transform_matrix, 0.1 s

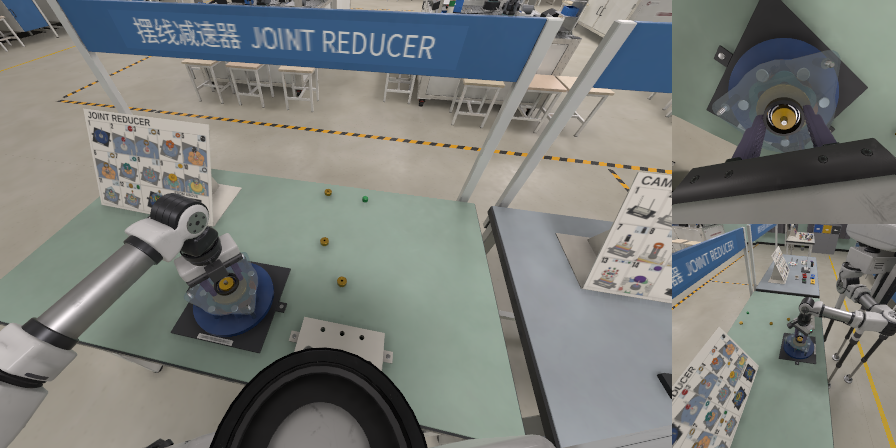R 571 196 882, 0 -1 -100, 50 -87 1, 53. Base. Head -9 49. Camera 247 -12 1416, 65 -10 -75, -15 -99 0
matrix: 0.866 0.500 0.003 0.571 0.500 -0.866 -0.006 0.196 -0.001 0.006 -1.000 0.882; gripper: 0.053
base: 0.000 0.000 0.000
head: -0.149 0.849

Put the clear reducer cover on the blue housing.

matrix: 0.866 0.500 0.011 0.571 0.500 -0.866 -0.007 0.196 0.006 0.011 -1.000 0.881; gripper: 0.063
